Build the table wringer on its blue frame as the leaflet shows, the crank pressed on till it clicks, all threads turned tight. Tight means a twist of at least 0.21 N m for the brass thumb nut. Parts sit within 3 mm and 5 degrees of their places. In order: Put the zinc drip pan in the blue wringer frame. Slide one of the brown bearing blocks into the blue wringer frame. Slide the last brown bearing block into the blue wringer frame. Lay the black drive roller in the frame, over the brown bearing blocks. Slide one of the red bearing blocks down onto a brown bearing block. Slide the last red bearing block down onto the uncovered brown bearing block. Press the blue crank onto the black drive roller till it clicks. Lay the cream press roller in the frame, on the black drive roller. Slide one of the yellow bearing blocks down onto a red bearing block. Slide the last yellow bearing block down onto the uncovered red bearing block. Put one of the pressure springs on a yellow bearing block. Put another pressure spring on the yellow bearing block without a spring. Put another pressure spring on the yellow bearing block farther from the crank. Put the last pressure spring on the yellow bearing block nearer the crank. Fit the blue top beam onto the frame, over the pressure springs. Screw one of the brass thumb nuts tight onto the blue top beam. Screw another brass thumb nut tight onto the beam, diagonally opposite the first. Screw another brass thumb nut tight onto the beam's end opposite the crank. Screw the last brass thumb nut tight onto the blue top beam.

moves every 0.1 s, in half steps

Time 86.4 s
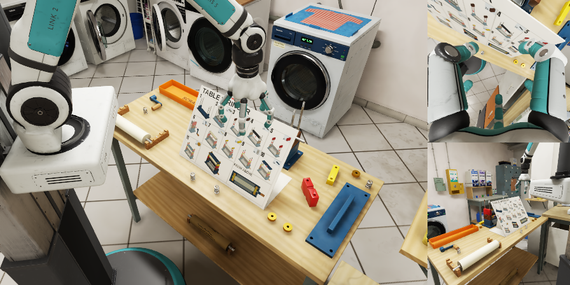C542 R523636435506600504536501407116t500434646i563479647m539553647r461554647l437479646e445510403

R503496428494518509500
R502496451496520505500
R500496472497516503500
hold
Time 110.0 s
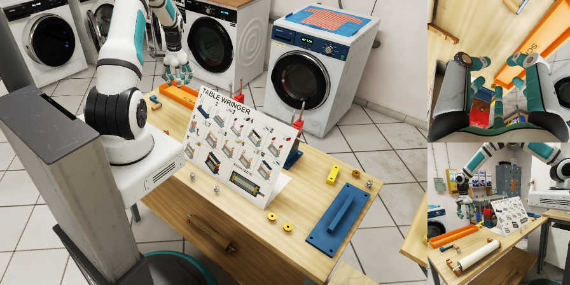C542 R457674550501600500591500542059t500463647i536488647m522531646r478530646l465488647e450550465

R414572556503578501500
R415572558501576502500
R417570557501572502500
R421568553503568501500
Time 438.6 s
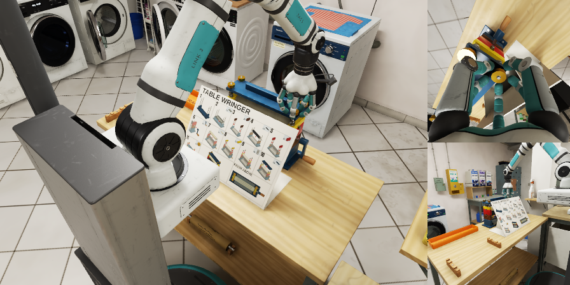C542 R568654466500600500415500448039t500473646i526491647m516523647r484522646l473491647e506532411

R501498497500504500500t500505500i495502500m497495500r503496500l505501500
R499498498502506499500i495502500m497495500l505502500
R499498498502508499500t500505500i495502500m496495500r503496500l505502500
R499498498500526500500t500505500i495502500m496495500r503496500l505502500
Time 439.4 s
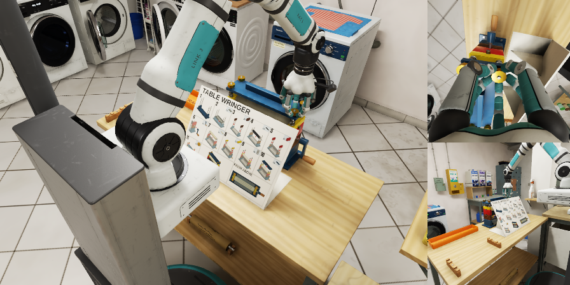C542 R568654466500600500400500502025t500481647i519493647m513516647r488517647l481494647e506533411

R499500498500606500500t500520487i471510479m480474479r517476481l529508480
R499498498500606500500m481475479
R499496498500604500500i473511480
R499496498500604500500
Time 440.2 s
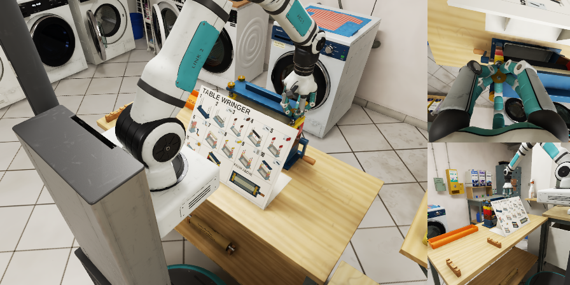C542 R568654466499600500504500600022t500482646i518492646m512515647r488516646l482495646e506533411

R502496499502604499500i474513481m481476480r517478482l528506481
R502496499500606500500
R502498499500606500500
R502496499500604500500
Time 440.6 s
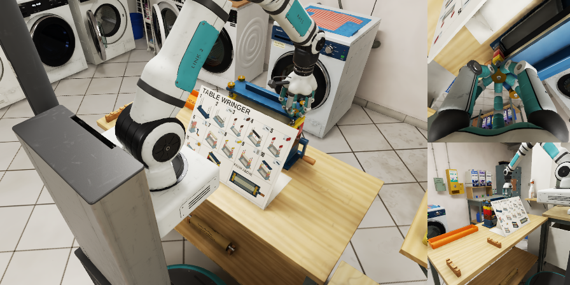C542 R568654466500600500567500574022t500482646i518493646m512515647r488515646l482494646e506533411

R502496499500604500500
R502498499500606500500
R501496497500606500500
R501496497502606499500i474514481r518479482
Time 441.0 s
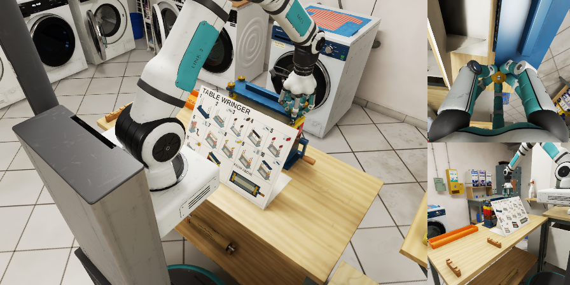C542 R568654466500600500600500495022t500482646i518493646m511515647r488515646l482494646e506533411

R501498497502606499500
R501498497500604500500
R503496496500604500500
R501498497500606500500
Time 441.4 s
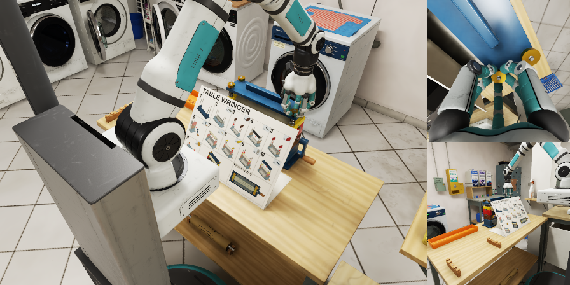C542 R568654467500600500567500426022t500482646i518493646m511515647r487515646l482494646e506533411

R501498497500606500500
R501496497500604500500r519480482
R501498497500604500500
R500498496500606500500
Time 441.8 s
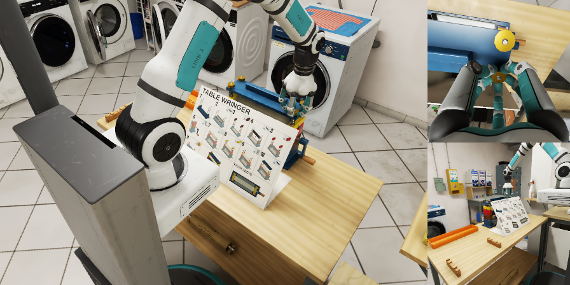C542 R568654467500600500494500400022t500482646i518494646m511515647r488516646l482494646e506533411

R500496496500596500500
R500498496500582500500
R500498496502554499500
R500496496502522499500
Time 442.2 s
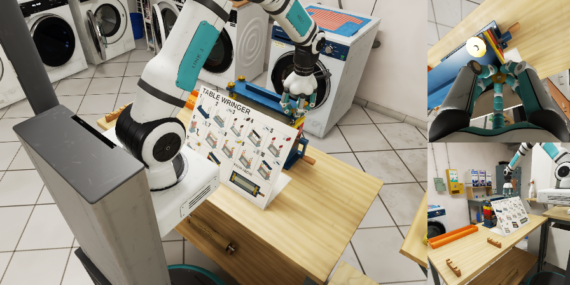C542 R568654467500600500439500421022t500482646i518494646m511515647r488516646l482494646e506533411

R499496498500504500500t500517490i477512484m484478483r518482485l525505484
Rt500519488i474513481m482476480r520480482l528506481
Rt500515491i478510485m485480485r516483486l523505485
Rt500507497i490506495m493490495r508492495l511502495
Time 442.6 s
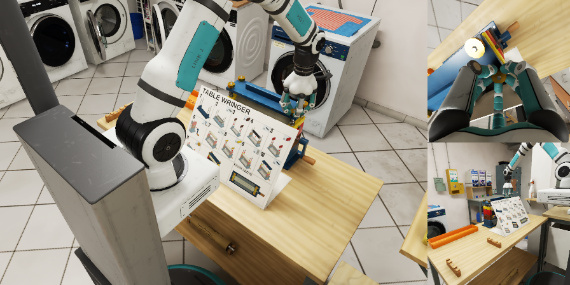C542 R568654467500600500437500422022t500482646i518493646m511516647r488516646l482494646e506533411

R500498496500496500500t500499500i500501500m500499500r500499500l500500501
Ri501500500m500500499r500501500l499500500
R499498498500494500500m500500499
R499500498500474500500t500500499i500500499m500500499r500501499l500500499
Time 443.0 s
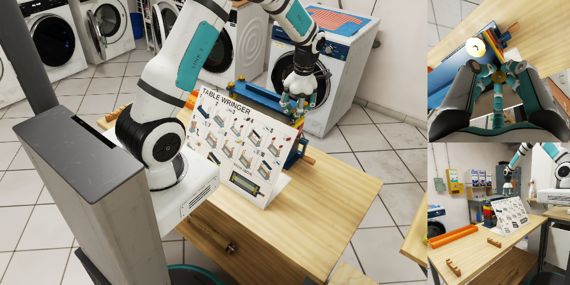C542 R568654467500600500440500420026t500480646i520493647m512517647r486517647l479493647e506533411

R499498498500446500500t500499499i501500499m501501499r500501499l499500499
R500498496500422500500t500494499i505498499m504505499r498505499l495498499
R501498497502404499500t500493500i506498500m505506500r497506500l494498500
R499498498500396500500m504504500r498505500l496499500
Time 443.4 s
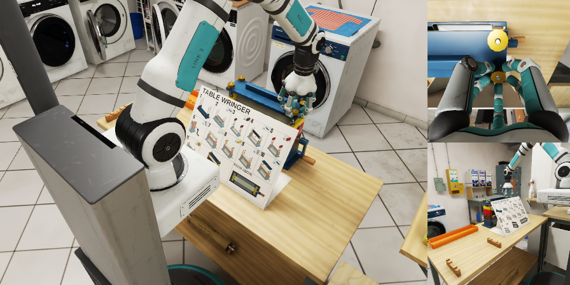C542 R569654467500600500500500400038t500474646i524492646m516522646r484522646l475492646e506533411

R499498498500396500500t500498501i502500501m501501501r499501501
R499498498500396500500
R500498496500394500500
R498498496500394500500
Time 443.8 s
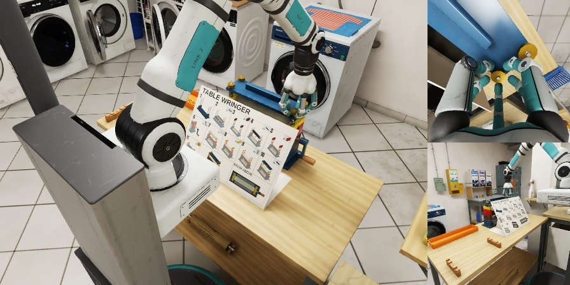C542 R568654466500600500564500423039t500473646i526492647m516522647r483522647l475492646e506533411

R499500498500394500500r501500500
R499498498500394500500
R501498497500396500500
R501498497500396500500
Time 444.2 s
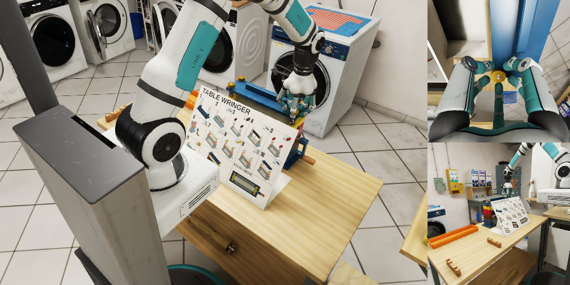C542 R569654466500600500600500502038t500473646i526492647m516522647r484522647l475492646e506533411

R499498498500394500500
R499498498500394500500
R498498496500394500500
R500498496500396500500
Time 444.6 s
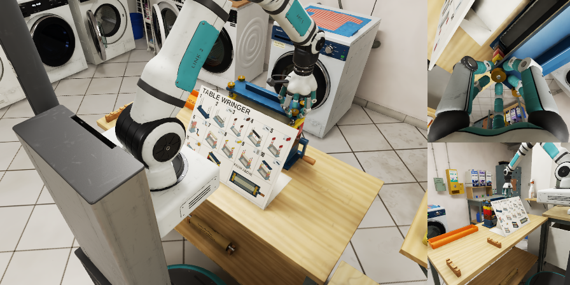C542 R568654466500600500569500573038t500473646i526492647m516522647r484522647l475492646e506532411

R501498497500396500500
R499498498500394500500
R499500498500394500500
R499498498500394500500
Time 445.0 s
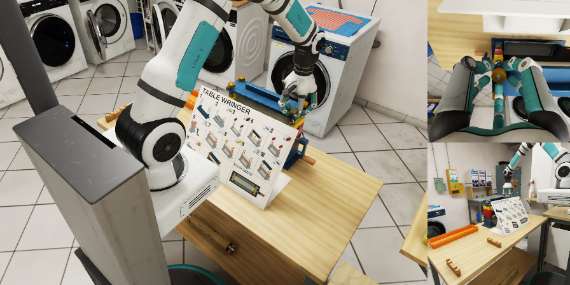C542 R568654467500600500496500600038t500473646i526492647m516522647r484522647l475492646e506533411

R499498498500396500500
R498498496500396500500
R500498496500394500500
R501498497499394498500
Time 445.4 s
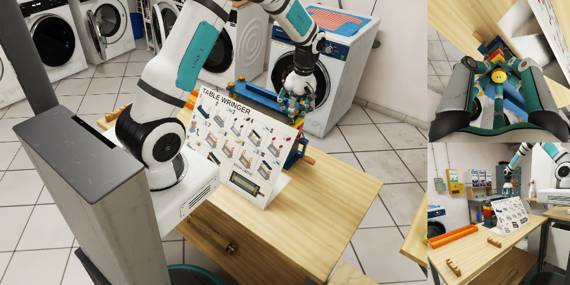C542 R569654466500600500426500567038t500473646i526492647m516522647r484522647l475492646e506533411

R499498498499394498500
R499500498500396500500
R499498498500402500500
R499498498500414500500
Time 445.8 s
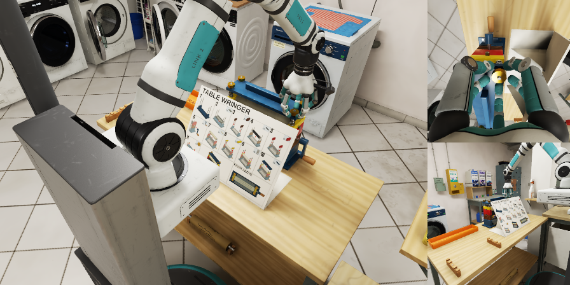C542 R568654467500600500400500498038t500473646i526492647m516522647r484522647l475492646e506533411

R498498496500440500500
R500498496500472500500
R501498497
hold
hold
